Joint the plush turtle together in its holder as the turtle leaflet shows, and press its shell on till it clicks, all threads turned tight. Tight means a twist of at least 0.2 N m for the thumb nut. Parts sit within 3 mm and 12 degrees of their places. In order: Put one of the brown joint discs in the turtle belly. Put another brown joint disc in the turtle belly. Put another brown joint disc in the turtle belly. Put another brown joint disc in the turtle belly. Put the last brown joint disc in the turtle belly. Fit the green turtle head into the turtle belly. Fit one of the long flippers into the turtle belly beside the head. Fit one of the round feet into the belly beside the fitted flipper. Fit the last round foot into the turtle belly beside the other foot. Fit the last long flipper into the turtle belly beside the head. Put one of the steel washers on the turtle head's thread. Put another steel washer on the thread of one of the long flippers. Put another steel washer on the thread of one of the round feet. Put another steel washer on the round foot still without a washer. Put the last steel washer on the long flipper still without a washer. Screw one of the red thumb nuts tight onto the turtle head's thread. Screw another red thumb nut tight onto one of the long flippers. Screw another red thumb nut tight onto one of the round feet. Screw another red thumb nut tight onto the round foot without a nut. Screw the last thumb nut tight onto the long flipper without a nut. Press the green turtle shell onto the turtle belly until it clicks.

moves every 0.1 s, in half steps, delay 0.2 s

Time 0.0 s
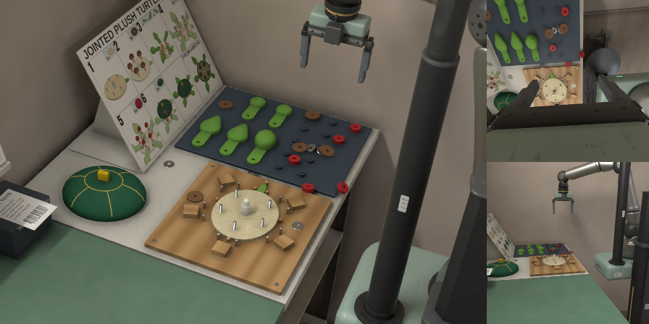C537 R564707602500600500592500462110e613634527

hold
B501500503
B503500511
B506500523
B509500534
B512499544
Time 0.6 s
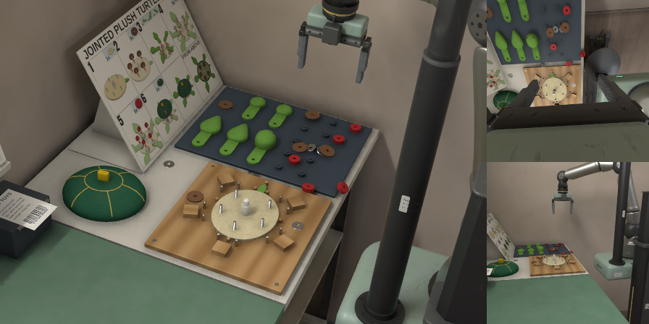C537 R561707601500600500594500465110e612634528

B514498554
B517498562
B518498567
B520496572
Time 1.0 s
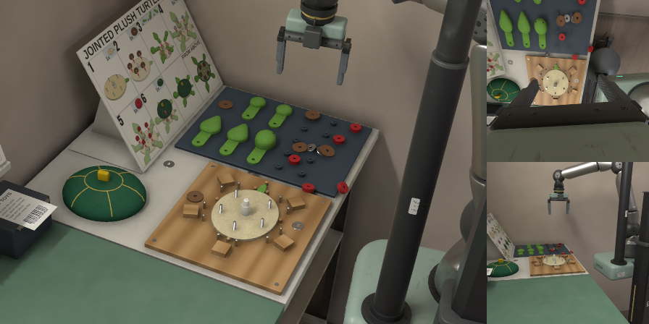C537 R549707595500600500598500480110e611634531

B520494576
B520493577
B520492576
B519491574
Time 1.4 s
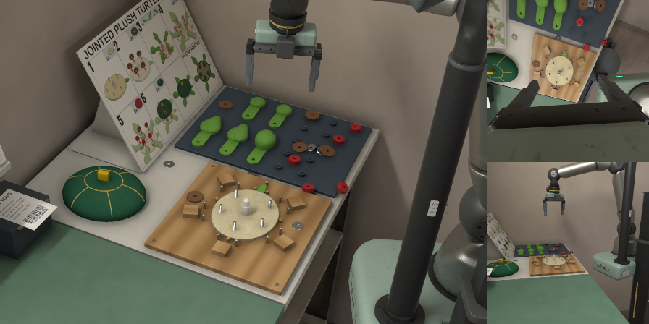C537 R533707581500600500600500506110e609634535

B517491570
B515491565
B512491558
B510492549
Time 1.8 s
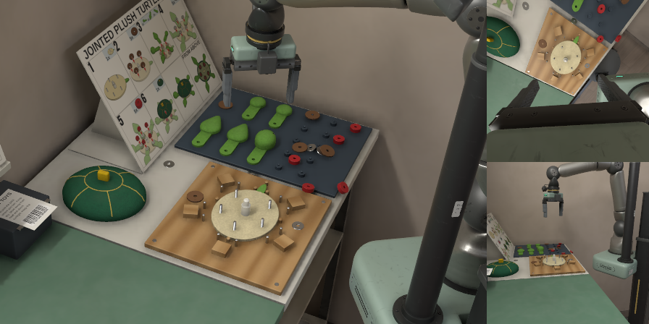C537 R525707568500600500597500525110e609634537

B508494539
B506495529
B503496519
hold
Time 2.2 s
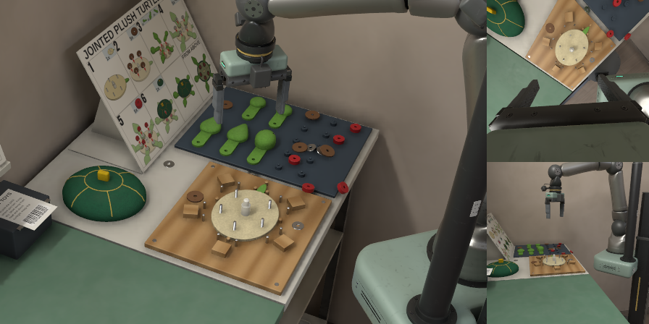C537 R522707558500600500593500537110e609634538

hold
hold
hold
hold
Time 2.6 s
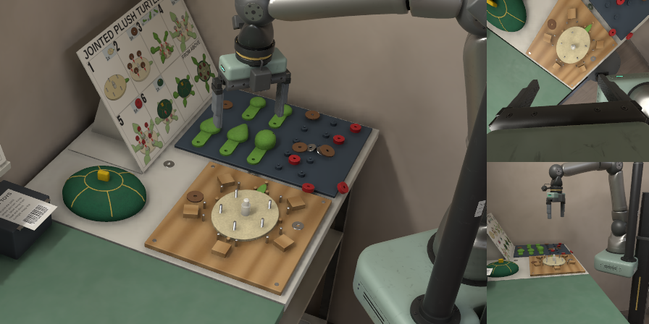C537 R522707557500600500593500538110e609634538

hold
R491522510500500500460
R481546517500500500460
R471566527500500500460
R467578533500500500479
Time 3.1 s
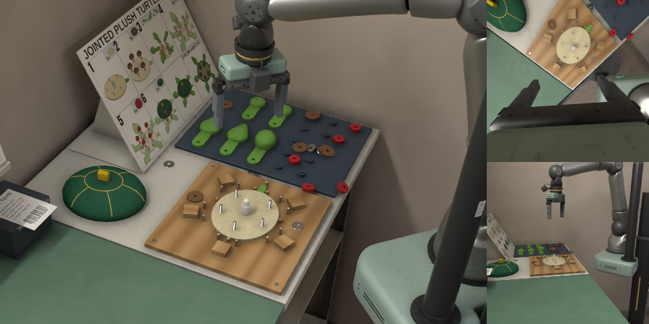C537 R520712559500600500592500538070e606635538

R463586534
R463586534
R466584535
R464584536
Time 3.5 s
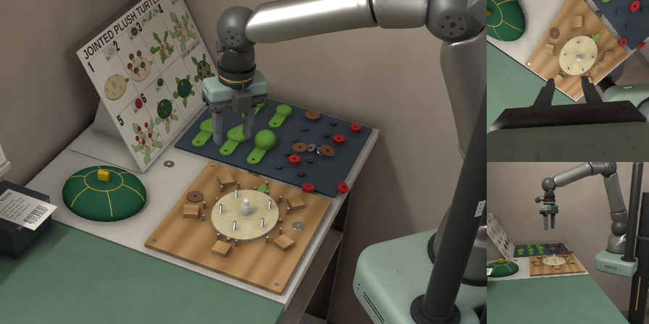C537 R513728566501600500592500538049e593640541

R463584534
R465586534
R466586535
R467582533
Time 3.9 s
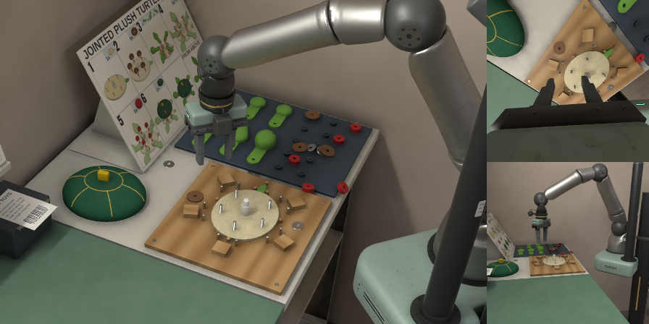C537 R505747573501600500592500538049e579649545

R476570523
R486552514e470528504
R494526506
R498508501
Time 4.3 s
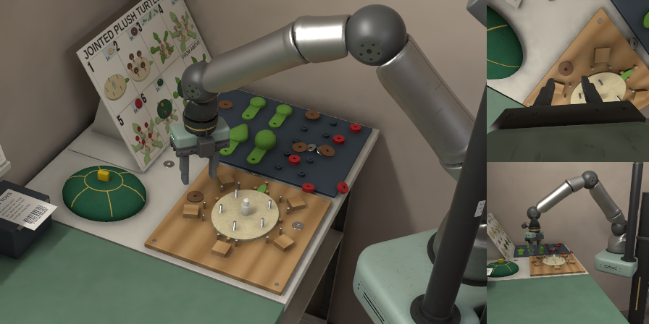C537 R499764579501600500592500538049e568658548

hold
hold
R498518501
R496536501
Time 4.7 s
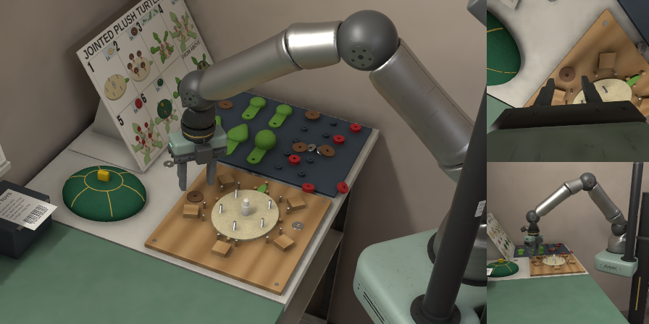C537 R499766580500600500592500538049e568658548

R498540501
R500530500
R500518500
hold
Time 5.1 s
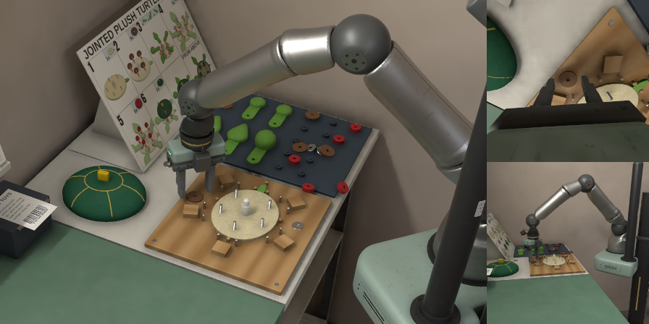C537 R498773580500600500592500538049e565662549

hold
R499500498500500500460
R499500498500500500460
R500500500500500500460
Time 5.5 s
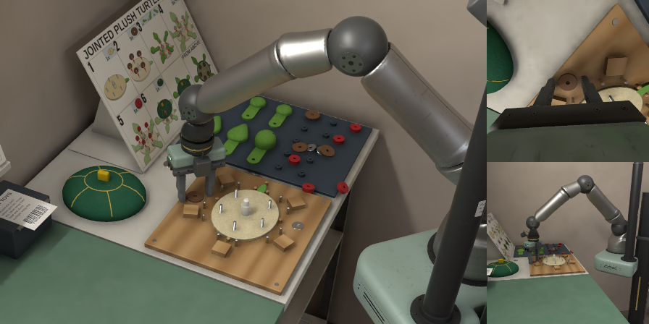C537 R498774580500600500593500538049e564662549

R500500500500500500490
R500500500500500500490
R500500500500500500490
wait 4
R500478500
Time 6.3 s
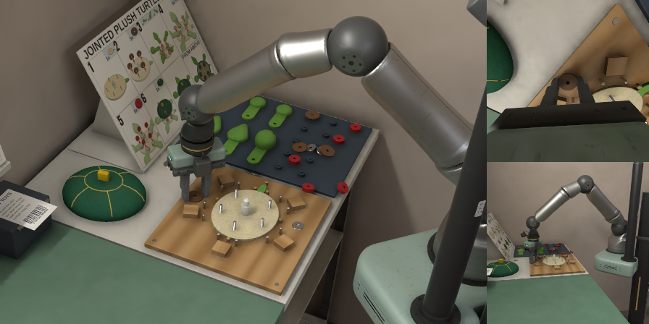C537 R498774580500600500593500538033e564662549

R500456500500496500500
R504446494500472500500
R509452488500446500500
R518464479500434500500
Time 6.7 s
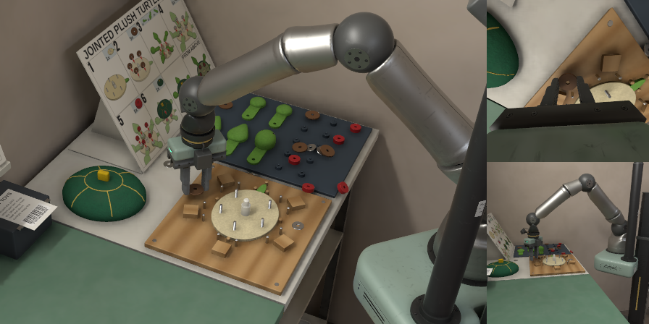C537 R499765579500600500586500551033e568658549

R525478468500432500500
R529488462500432500500
R532492459500432500500
R533494461499432498500
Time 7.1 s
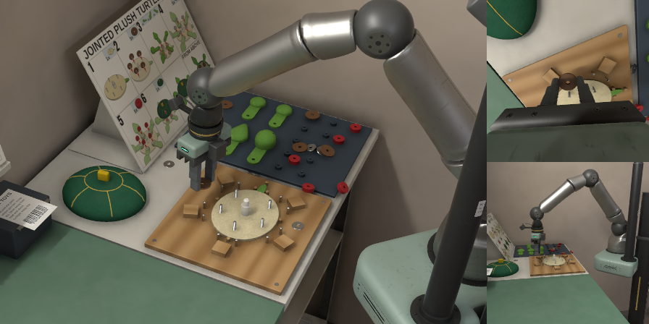C537 R504761573499600500554500584033e576652550

R533496461499430498500
R532496459500430500500
R532496459500432500500
R530496460500432500500
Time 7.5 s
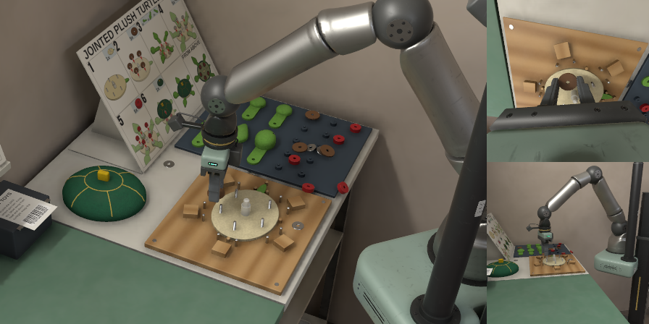C537 R512759563499600500497500600033e582647550

R531498461500434500500
R529504467500440500500
R520510474500450500500e508494493
R510508486499472498500
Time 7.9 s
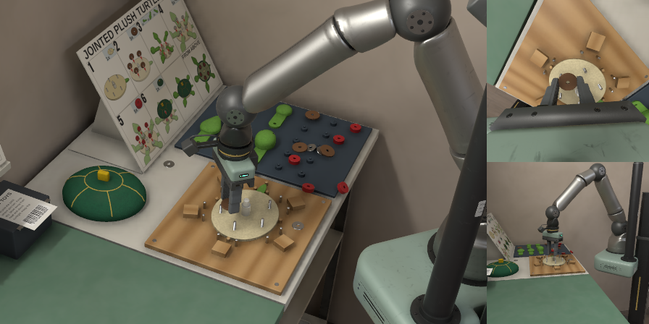C537 R518760556499600500455500589033e588644550

hold
hold
R500502500500500500500
hold
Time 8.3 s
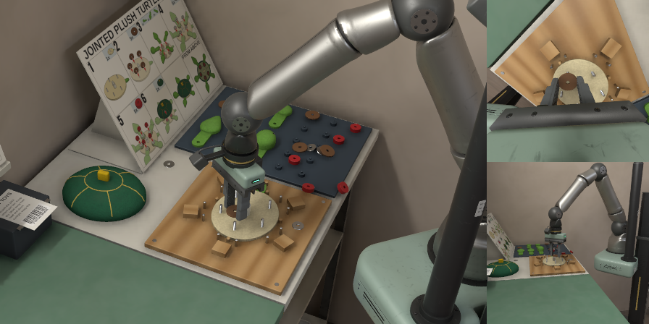C537 R519761554500600500444500583033e588644549

R500510500
R503526501
R503534501
R500528500
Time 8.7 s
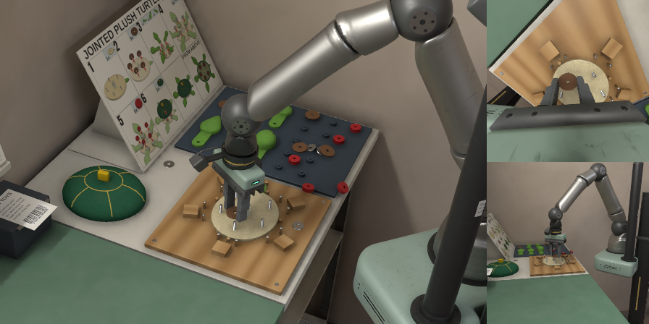C537 R519765554500600500444500583033e586645549

R500518500
R500508500
hold
R500500500
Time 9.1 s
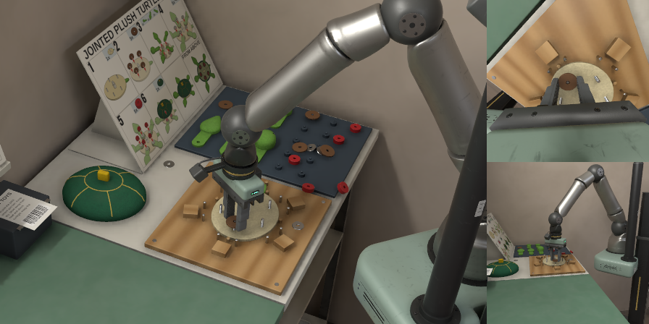C537 R519768554500600500444500583033e584646550

hold
R500504500
R500514500
R500520500
R500520500
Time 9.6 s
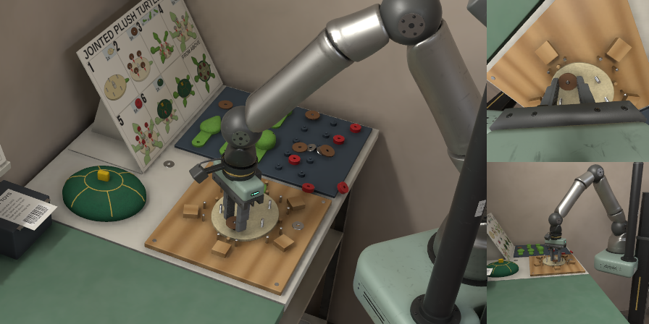C537 R519769554500600500444500583033e583647550

R500514500501500502511
hold
hold
hold
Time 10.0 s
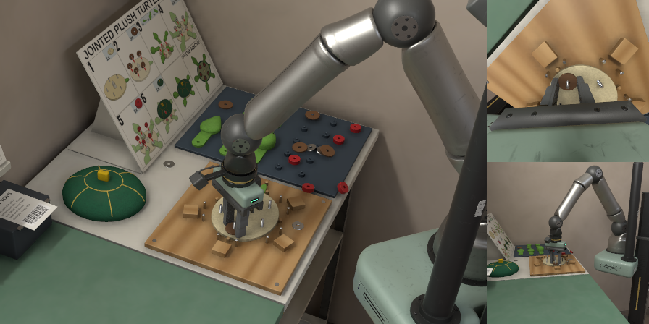C537 R519772554499600500444500583043e581648550

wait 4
R498500501
hold
hold
hold
R500474500500500500505
